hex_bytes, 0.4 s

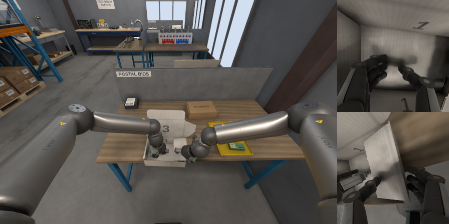R 90 671 370, -21 90 38, 93 30 -21, 59, tips 0 -37 144, 23 39 146, 0 40 147, -23 40 147. L -56 721 406, 3 98 20, 100 -3 0, 23, tips 0 21 145, 23 -21 146, 0 -20 146, -23 -20 146. Base. Camera 746, 0 66 75, 100 0 0

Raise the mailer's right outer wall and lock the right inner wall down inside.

81081A89D7297FF68083A8007508188007FE7FC8008087FA8007FA7FC7FF7FB7FF800800800CF6800800800800800800800800800800800800800800800
